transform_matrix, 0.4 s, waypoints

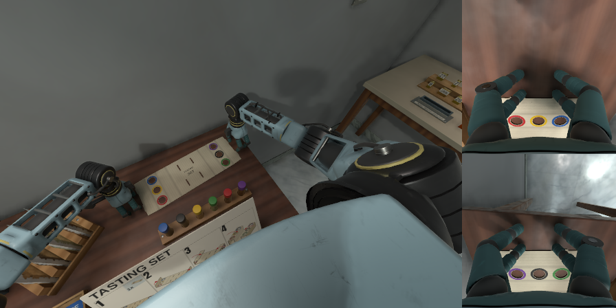R 514 -326 795, 1 -3 -100, -100 -4 0, 45, tips 19 -30 131, 19 31 131, -19 30 131, -19 -31 131. L 494 152 795, 0 3 -100, 100 4 0, 45, tips 18 30 131, 19 -30 132, -19 -30 131, -19 30 131. Base. Camera 110 -37 1473, 46 -29 -84, -54 -84 0
right matrix: 0.041 -0.999 0.005 0.514 -0.999 -0.041 -0.031 -0.326 0.032 -0.004 -0.999 0.795; gripper: 0.045; thumb: 0.019 -0.030 0.131; index: 0.019 0.031 0.131; middle: -0.019 0.030 0.131; ring: -0.019 -0.031 0.131
left matrix: -0.043 0.999 0.001 0.494 0.999 0.043 0.033 0.152 0.033 0.002 -0.999 0.795; gripper: 0.045; thumb: 0.018 0.030 0.131; index: 0.019 -0.030 0.132; middle: -0.019 -0.030 0.131; ring: -0.019 0.030 0.131
base: 0.000 0.000 0.000

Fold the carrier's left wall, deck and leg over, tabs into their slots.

right matrix: 0.041 -0.999 0.002 0.514 -0.997 -0.041 -0.063 -0.321 0.063 0.001 -0.998 0.794; middle: -0.019 0.032 0.132
left matrix: -0.041 0.999 -0.001 0.494 0.998 0.041 0.038 0.146 0.038 0.000 -0.999 0.792; thumb: 0.018 0.031 0.131; index: 0.019 -0.031 0.132; middle: -0.019 -0.032 0.132
